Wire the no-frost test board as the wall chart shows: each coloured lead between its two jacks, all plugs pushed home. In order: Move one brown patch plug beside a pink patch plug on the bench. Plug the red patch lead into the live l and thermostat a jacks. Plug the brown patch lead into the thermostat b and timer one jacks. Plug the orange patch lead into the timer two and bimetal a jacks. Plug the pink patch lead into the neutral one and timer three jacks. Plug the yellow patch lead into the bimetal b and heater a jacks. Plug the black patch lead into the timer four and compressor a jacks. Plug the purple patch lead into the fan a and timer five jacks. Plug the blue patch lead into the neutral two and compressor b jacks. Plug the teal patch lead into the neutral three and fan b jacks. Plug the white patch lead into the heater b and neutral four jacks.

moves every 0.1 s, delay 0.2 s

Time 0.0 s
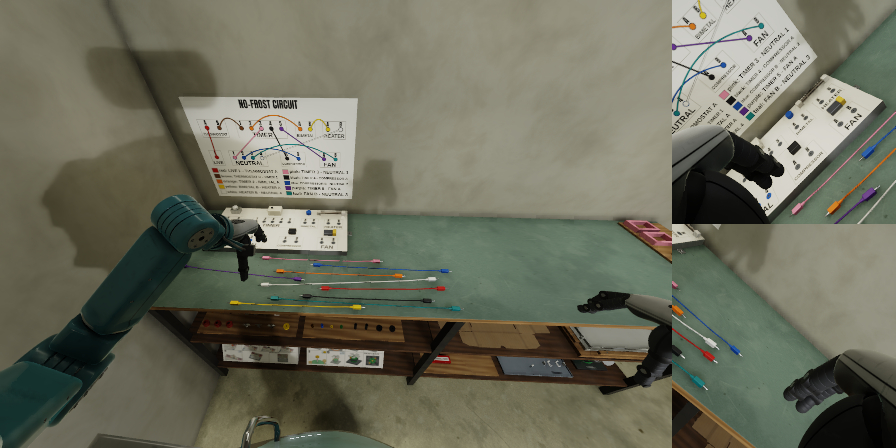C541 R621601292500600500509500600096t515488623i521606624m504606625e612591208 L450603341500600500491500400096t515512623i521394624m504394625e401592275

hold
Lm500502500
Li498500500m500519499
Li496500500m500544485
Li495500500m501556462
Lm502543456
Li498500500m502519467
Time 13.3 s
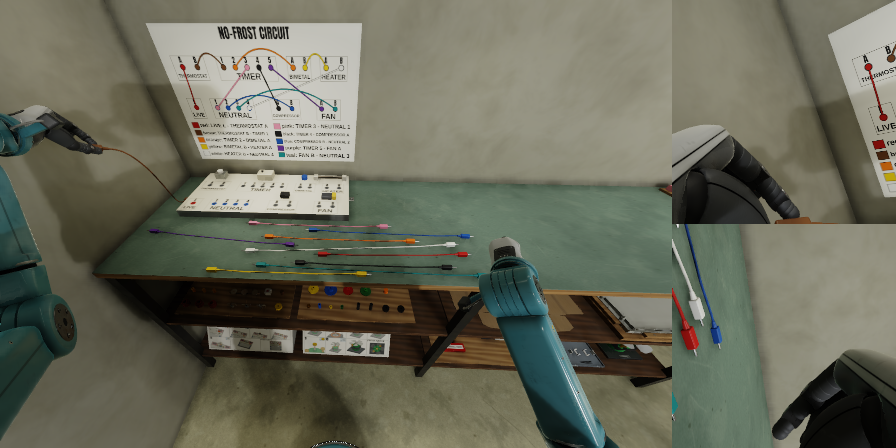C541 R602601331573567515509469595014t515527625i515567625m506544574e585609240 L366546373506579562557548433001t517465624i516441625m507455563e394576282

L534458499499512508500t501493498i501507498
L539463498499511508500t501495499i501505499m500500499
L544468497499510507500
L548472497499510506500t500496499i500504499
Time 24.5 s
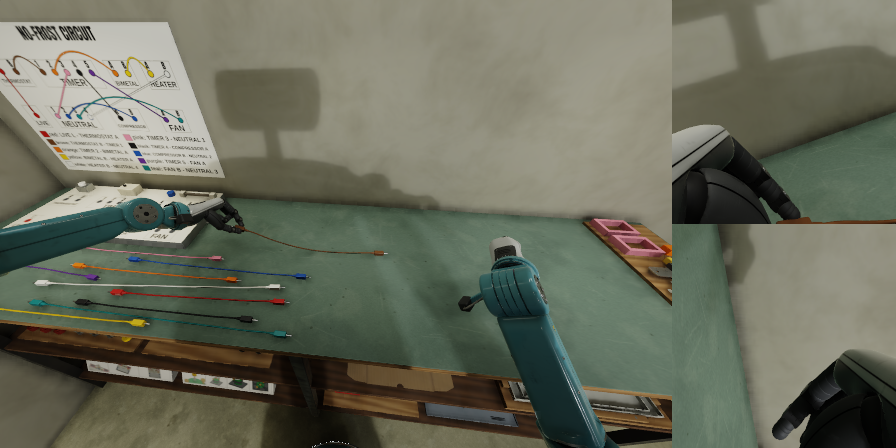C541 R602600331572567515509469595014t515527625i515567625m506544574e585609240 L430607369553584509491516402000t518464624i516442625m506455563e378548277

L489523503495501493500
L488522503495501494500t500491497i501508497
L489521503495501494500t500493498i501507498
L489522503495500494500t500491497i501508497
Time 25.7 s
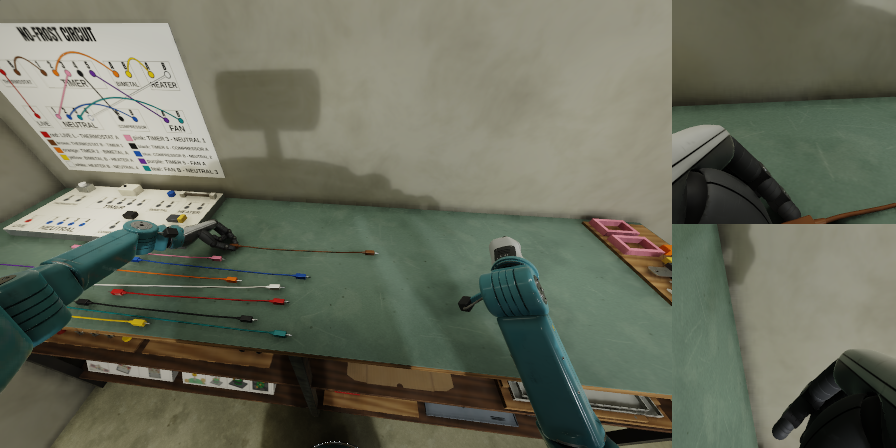C541 R602600331572567515509469595014t515527625i515567625m506544574e585609241 L419627372572569494490501400002t519466625i517443624m506455563e392569287

Lt496508500i498488502
Lt495509500i498486502m500501507
Lt493508500i497485502m500501504
Lt493507500i497484502m500503505
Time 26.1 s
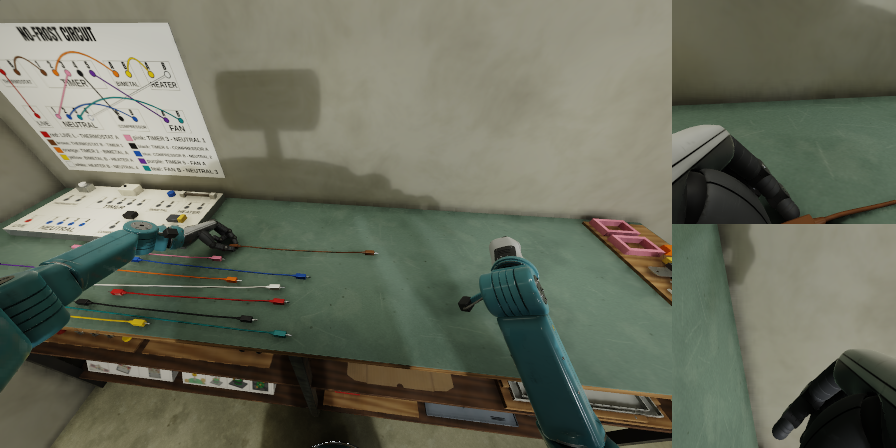C541 R602600331572567515509469595014t515527625i515567625m506544574e585609241 L419627372572570494490501400006t519470624i517441623m506455565e392569286

L499507500499500502500t492506500i496485502m500501504
Lt494503501i497491502m500500505
Lt497497500i499499501
Lt499491498i501505499m500499499
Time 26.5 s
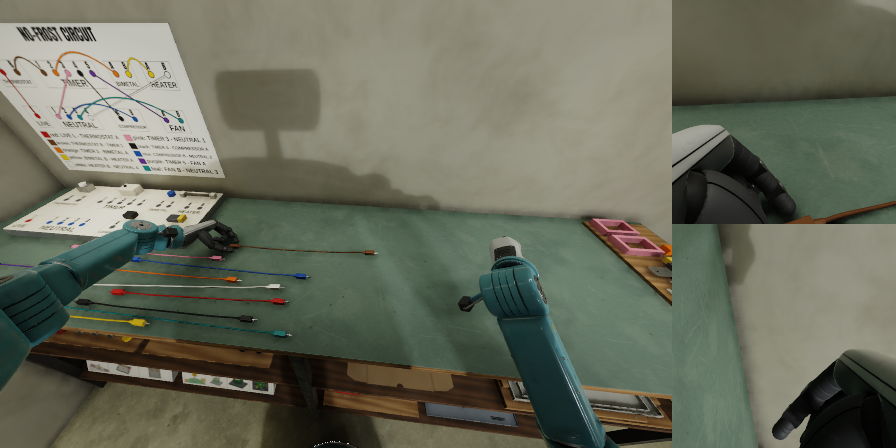C541 R602600331572567515509469595014t515527625i515567625m506544574e585609241 L419626372572570494491501400013t517474624i516434624m506458571e392569286

Lt499485496i501511497m500500497
L496502499t499487497
L491489499m500500497
L487476500t499499500i500502500m500500497
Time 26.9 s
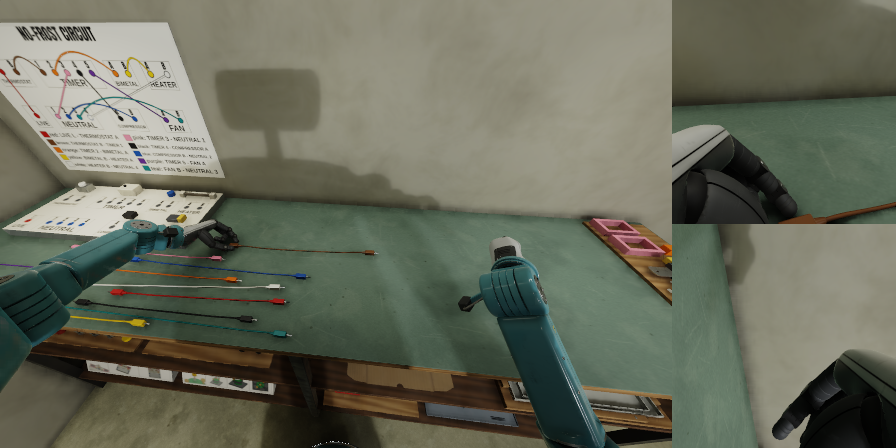C541 R602600331572567515509469595014t515527625i515567625m506544574e585609241 L419627372571570494491501400002t518464622i517439623m506457571e392569286

L487468501t499505502i500496502m500500497
R495500502499500500500 L493474500500500505500t499505502i499495502m500500497
R485501507498500500500 L504486498500500512500t499504501i499497501m500499499
R477501511497499500500 L512494496501500517500t499506501i499496501m500499507
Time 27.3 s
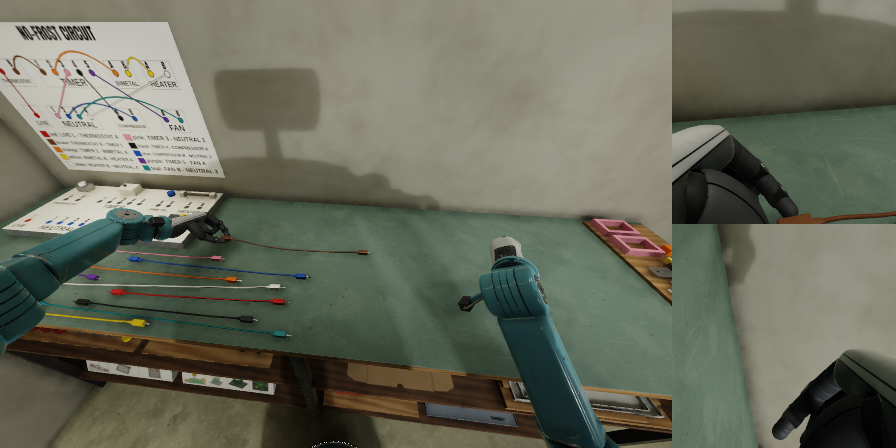C541 R602600331572567515509469595014t515527625i515567625m506544574e585609241 L415619372570571494491500400001t516465622i516439624m506457568e388564284

R474502511496499500500 L514497495502499519500
R478501509496500500500 L512498495502499517500
R488501505 L507499497t500502500
L502500500500500503500
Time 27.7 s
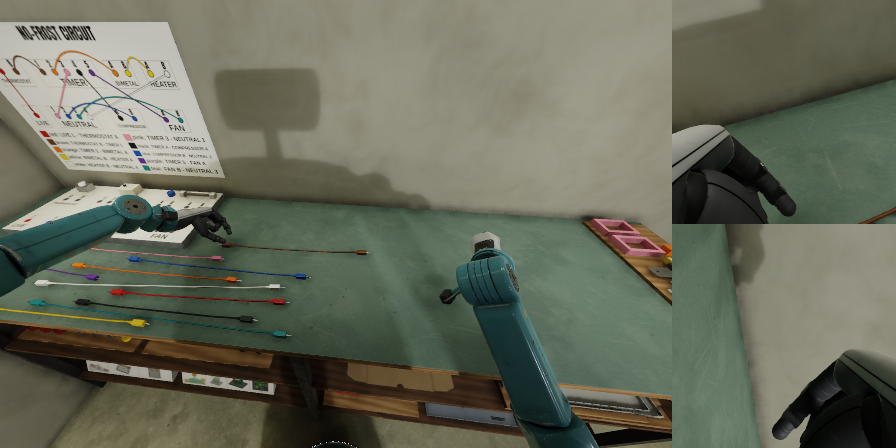C541 R592601335572568512508474596014t515527625i515567625m506544574e580609246 L418615370551586495492500400012t515472624i515434626m507456573e382556281

hold
hold
R498500501 L501500500500500501500
R490500505498500500500 L506500498500500508500
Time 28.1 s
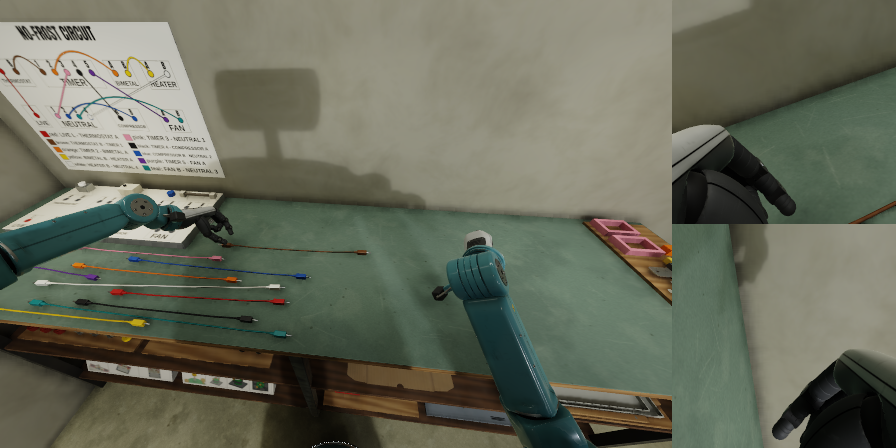C541 R590601335572568511509475596014t515527625i515567625m506544574e578609249 L419615370546589496492499400013t515473624i515433626m507456574e381553280

R480501509497500500500e494496516 L511499496501500515500
R475502511496499500500e497492520 L515498495502500519500
R475502511496499501500e499491521 L515498496502500520500
R475503512496499501500e497490521 L515498496501500519500
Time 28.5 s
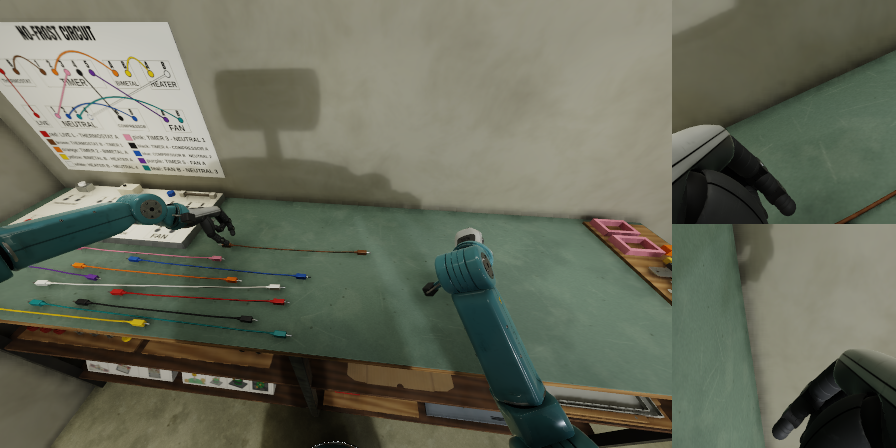C541 R585601338573568509509477597014t515527625i515567625m506544574e576608252 L421615369533594496492499400013t515473624i515433626m507456574e381550281

R475504512496500501500e491492519 L514499496501499519500
R475504512496500501500 L515499496502499520500
R475505511496499501500 L515499496502500520500
R475506511496499500500 L515499496501500520500
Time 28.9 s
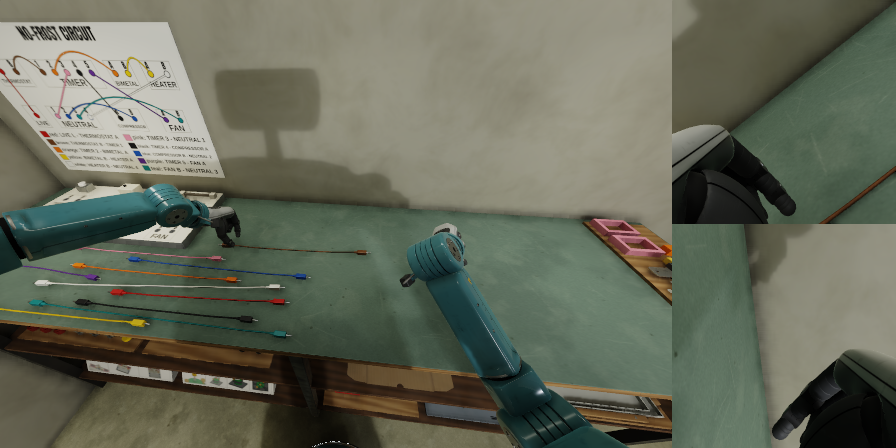C541 R575603343572569506508483598014t515527625i515567625m506544574e574604260 L427615367506600499493499400013t515473624i515433626m507456574e383546284

R475506511496499500500 L514500496501500520500
R475507512496499501500 L515500496502500520500
R475508512497499501500 L515500496502500519500
R475509511497499501500 L515500496501499520500
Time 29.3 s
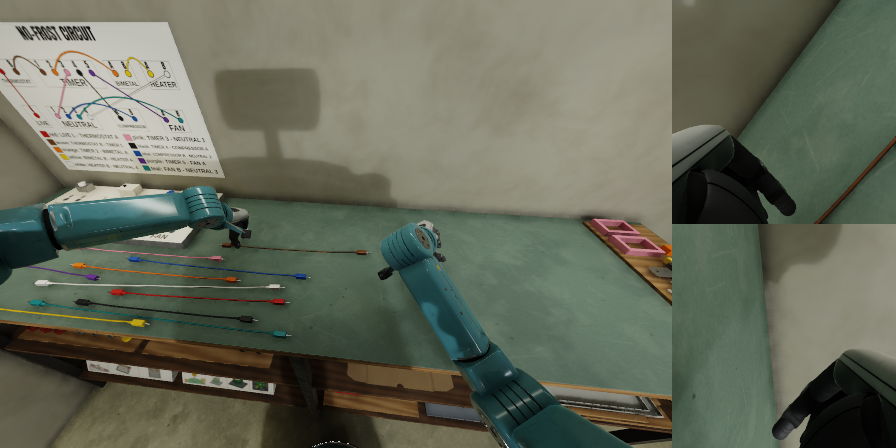C541 R564605347572570502507489599014t515527625i515567625m506544574e566602266 L431615366478598501493499400013t515473624i515433626m507456574e389546291

R475510511496499501500e486490514 L515500496501499520500
R475511512496499501500e491487517 L515500496501500520500
R475511512496499501500e492485517 L514501496501500520500
R475512511496499501500e491483517 L514501495501500520500
